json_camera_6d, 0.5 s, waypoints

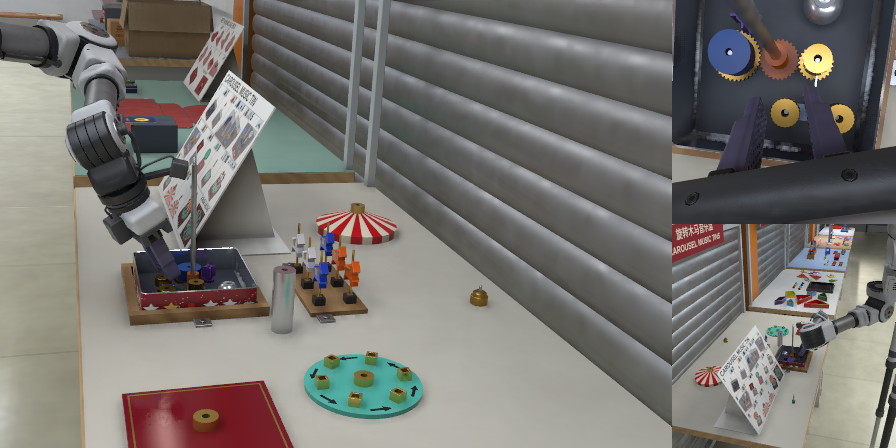R -256 63 1206, 31 79 53, 58 29 -77, 31. Base. Camera 509, 7 -95 -31
{"arm": {"position": [-0.256, 0.063, 1.206], "rotation": [0.756, -0.543, 0.366, 0.576, 0.285, -0.766], "gripper": 0.031}, "base": [0.000, 0.000, 0.000]}

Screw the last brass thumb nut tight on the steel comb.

{"arm": {"position": [-0.259, 0.064, 1.207], "rotation": [-0.089, -0.716, 0.692, 0.989, 0.021, 0.149], "gripper": 0.031}, "base": [0.000, 0.000, 0.000]}
